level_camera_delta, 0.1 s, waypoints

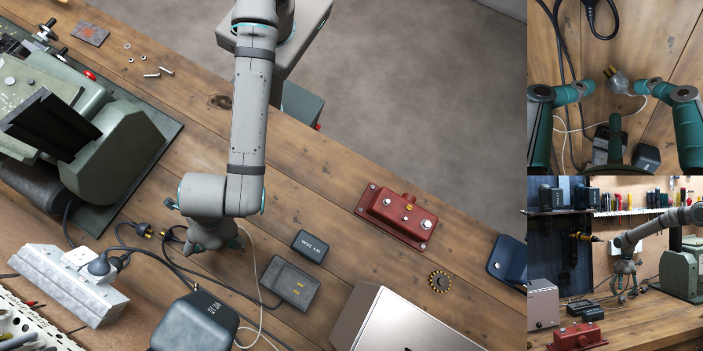R -122 794 53, -5 98 -20, 79 16 59, 64, tips 0 -43 179, 35 21 179, -35 20 179. Camera 867, 0 96 27, 100 0 0

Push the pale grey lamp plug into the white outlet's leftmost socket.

R515496505500511511499t500500500i500500500m499500501
